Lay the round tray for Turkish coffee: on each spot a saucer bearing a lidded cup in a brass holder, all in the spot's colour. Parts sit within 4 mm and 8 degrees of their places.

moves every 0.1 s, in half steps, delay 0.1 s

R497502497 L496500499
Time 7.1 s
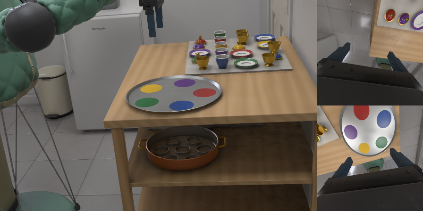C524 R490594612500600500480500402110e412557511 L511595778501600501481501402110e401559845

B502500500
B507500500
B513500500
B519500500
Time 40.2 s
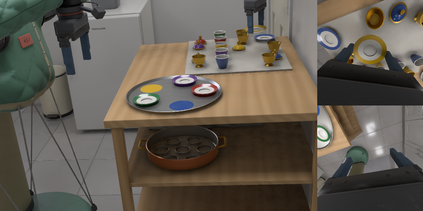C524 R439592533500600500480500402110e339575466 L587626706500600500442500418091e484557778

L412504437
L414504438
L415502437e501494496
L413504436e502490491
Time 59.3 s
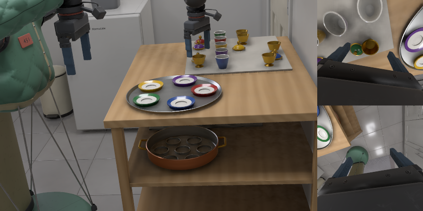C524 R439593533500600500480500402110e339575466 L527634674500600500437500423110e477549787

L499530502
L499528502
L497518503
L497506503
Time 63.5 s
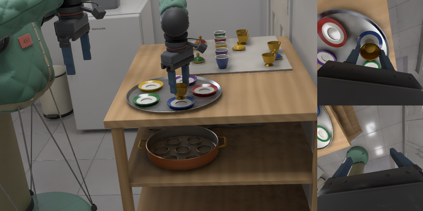C524 R439593533500600500480500402110e340575466 L505636584500600500437500423054e494547706

L499518502
L497508503
L497500503
hold
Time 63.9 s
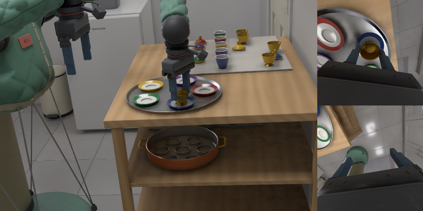C524 R439593533500600500480500402110e340575466 L505641584500600500437500423054e494550706

hold
L500500503500500500518
hold
hold
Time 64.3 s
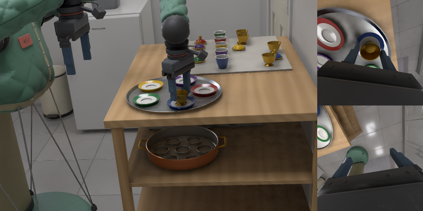C524 R439593533500600500480500402110e340575466 L505641584500600500437500423071e494550706

L497496503
L497492503
L497476503
L499456504e497488495
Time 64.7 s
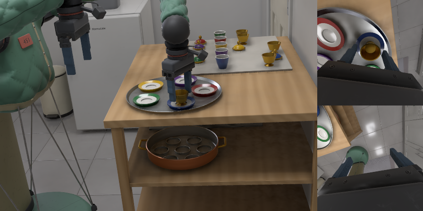C524 R439593533500600500480500402110e340575466 L505641584500600500437500423072e494550706

L512438514e495478503
L527430527e495476516
L549450547500498500500e499492533
L571474568500496500500e503508544
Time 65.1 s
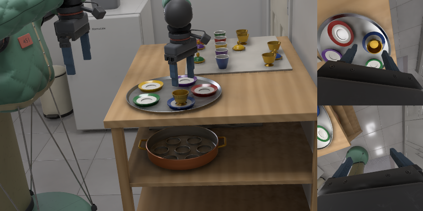C524 R439593533500600500480500402110e340575466 L509628588500600500437500423072e493544710

L579494574500496500500e506520543
L581500575500496500500e506520541
L575502573500496500500
L575500573500496500500
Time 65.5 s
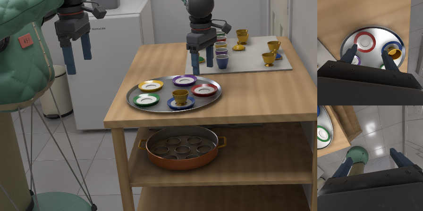C524 R440593533500600500480500402110e340575466 L530627605500600500440500420072e494546725

L576502574500496500500e505524529
L582502576500496497500e504522527
L578500573500496497500e505524519
L579502574500496500500e503526518
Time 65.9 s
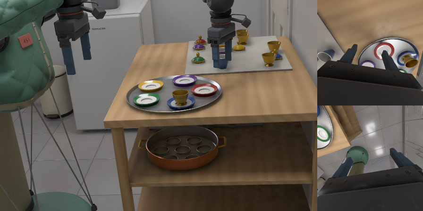C524 R439592533500600500480500402110e340575466 L546628619500600500442500419072e494548732

L579502574500496500500e504526514
L578502575501496498500e505526509
L578502575501496498500e506528505
L578502575500496500500e507530501
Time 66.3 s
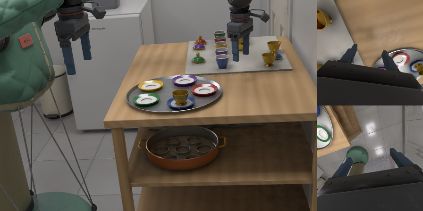C524 R439593533500600500480500402110e340575466 L564629635500600500444500417072e494552739

L578500573498496499500e508530496
L576504571500496497500e509530489
L576506571501496498500e509532482
L568506565e510534478
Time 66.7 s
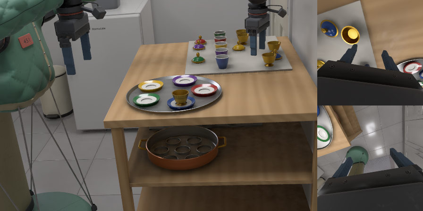C524 R439593533500600500480500402110e340575466 L582631650500600500447500415072e495556742

L551512551501498498500e509530476
L532516533
L513508516
L502500507
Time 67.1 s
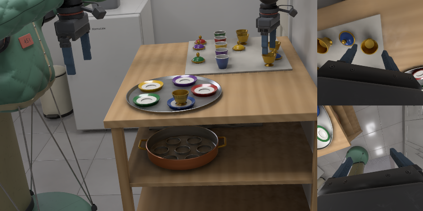C524 R439593533500600500480500402110e339575466 L592634659500600500448500415072e496560741

hold
hold
L499514502
L499528502
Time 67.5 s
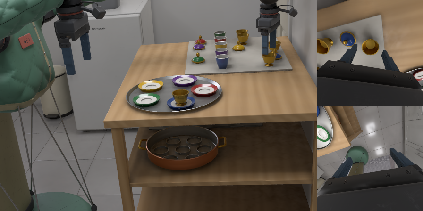C524 R439592533500600500480500402110e339575466 L593634660500600500448500415072e496561741

L499530502
L497524503
L496512502
hold
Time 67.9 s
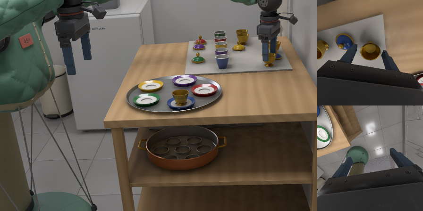C524 R440593533500600500480500402110e340575466 L593641660500600501448500415072e496564741

hold
hold
L499498502500498500460
L499498502500498500460
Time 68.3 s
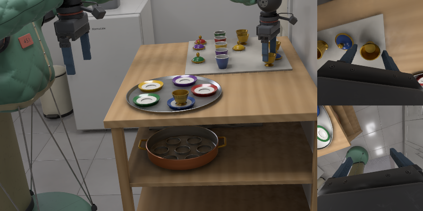C524 R439593533500600500480500402110e339575466 L592641659500600500448500415072e496565741

L497498503498500499460
L497496503498500499490
L497494503500500500490
L496476502500500500490
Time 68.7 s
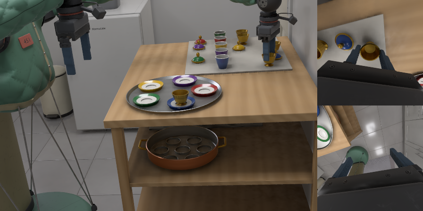C524 R439593533500600500480500402110e339575466 L592641659500600500448500414054e496565742

L490456497e502486481
L470438486e499472489
L446432472e495468496
L425448463e495474503
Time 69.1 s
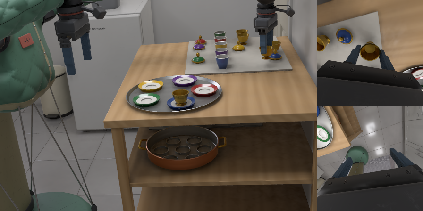C524 R439593533500600500480500402110e339575466 L586629656501600500448501414054e495557744

L411472454e496480502
L405488449e498484496
L402498447e499492494
L403500448e500492490
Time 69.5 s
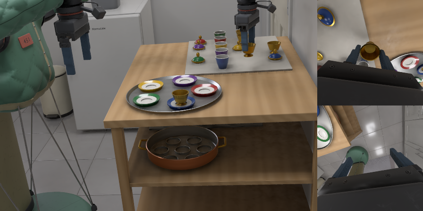C524 R439593533500600500480500402110e339575466 L568626646501600500448501415054e493551747

L403502448e503494484
L403500448e503494480
L400500445e503494477
L403500448e504494473
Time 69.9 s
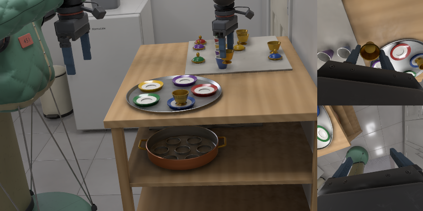C524 R439593533500600500480500402110e340575466 L547627635501600500448501414054e492547747

L402500447e505494468
L403498448e506494464
L402500447499500502500e506494461
L402500447e506494454
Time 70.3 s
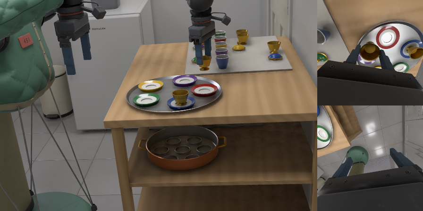C524 R439593533500600500480500402110e340575466 L526627623501600500448501414054e491544743

L400500445e506494451
L402500447e506494448
L403500448e505494443
L403500448e505494440
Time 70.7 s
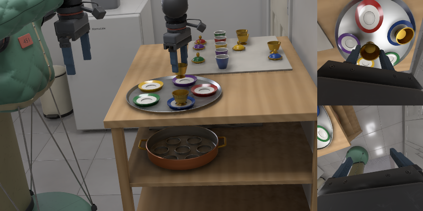C524 R439593533500600500480500402110e340575466 L504628611501600500448500414054e491540735

L402502450e504496437
L406508450e504500434
L414516454e504506434
L440524470e506516448
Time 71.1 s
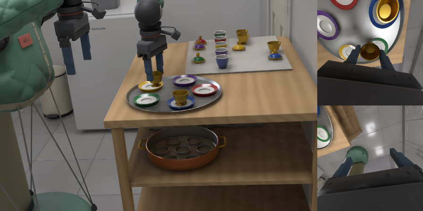C524 R439593533500600500480500402110e340575466 L483630600501600500448500414054e491537723

L466528485e508522465
L485518496
hold
hold
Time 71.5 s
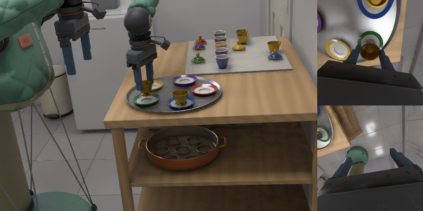C524 R440593533500600500480500402110e340574466 L477635597500600500448500414054e492539716

hold
hold
hold
L499512502
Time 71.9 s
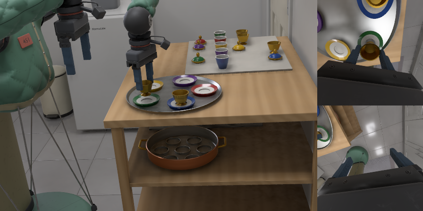C524 R439593533500600500480500402110e340575466 L477635597500600500448500414054e492538716

L499528502
L499528502
L499520502
hold
